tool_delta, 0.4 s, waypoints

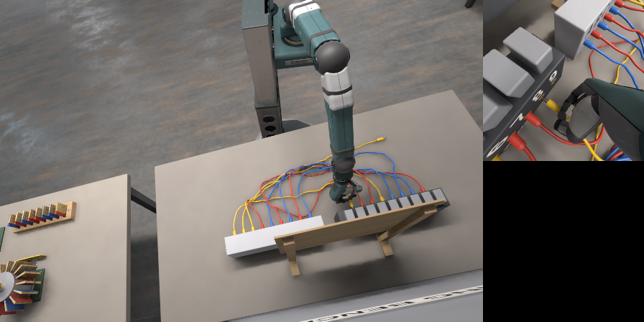R 238 1142 343, 64 76 -13, -76 60 -23, 0, tips 18 38 107, 19 53 108, 7 46 62. Base. Camera 2004, -17 89 43, 98 18 0

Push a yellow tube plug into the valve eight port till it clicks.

R508500502501500500500t500508496i502492496m500500500 B500500500
